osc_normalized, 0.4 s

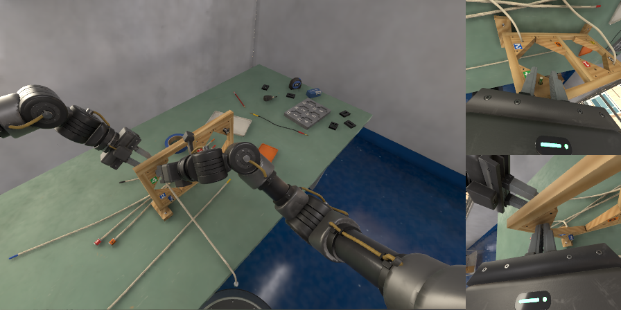R 477 213 229, 30 77 -56, 62 -61 -50, 4. L 517 264 219, 4 -57 -82, 62 -63 47, 26. Base. Head 0 50. Camera 127 0 725, 64 0 -77, 0 -100 0

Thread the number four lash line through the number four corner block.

[0.000, 0.000, 0.000, 0.000, 0.000, 0.000, 1.00, -0.016, -0.023, -0.015, 0.000, 0.000, 0.000, 0.53, 0.000, 0.000, 0.000, 0.000, 0.000]
